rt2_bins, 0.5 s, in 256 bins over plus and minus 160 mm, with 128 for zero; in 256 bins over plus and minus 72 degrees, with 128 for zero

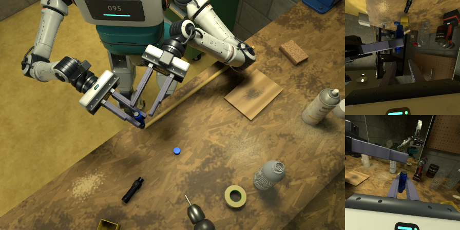R 553 153 245, 42 86 -29, 90 -44 0, 21. L 548 174 316, 93 -33 -14, 29 93 -24, 44. Camera 856 328 934, -42 -10 -90, -11 99 -6

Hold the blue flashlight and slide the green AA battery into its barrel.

0 115 128 42 127 128 128 255 136 151 62 113 192 142 168
